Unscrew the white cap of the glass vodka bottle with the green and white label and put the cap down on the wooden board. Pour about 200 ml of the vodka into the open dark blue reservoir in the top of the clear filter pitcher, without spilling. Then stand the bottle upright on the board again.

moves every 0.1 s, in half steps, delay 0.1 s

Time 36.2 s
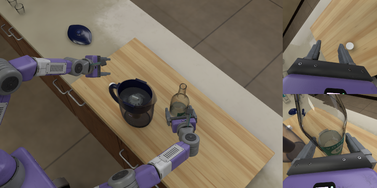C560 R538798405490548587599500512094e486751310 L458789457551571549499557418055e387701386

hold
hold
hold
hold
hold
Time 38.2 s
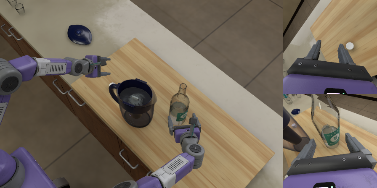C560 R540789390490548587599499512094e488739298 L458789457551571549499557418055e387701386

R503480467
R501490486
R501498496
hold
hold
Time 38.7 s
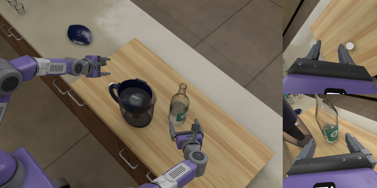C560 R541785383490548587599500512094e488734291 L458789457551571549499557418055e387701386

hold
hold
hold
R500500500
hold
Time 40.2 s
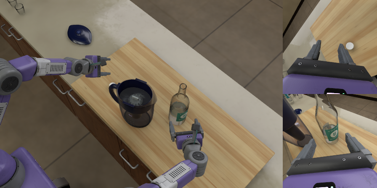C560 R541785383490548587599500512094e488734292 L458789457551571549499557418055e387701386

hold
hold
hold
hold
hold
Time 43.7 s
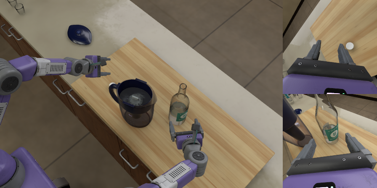C560 R541785383490548587599500512094e488734292 L458789457551571549499557418055e387701386

done
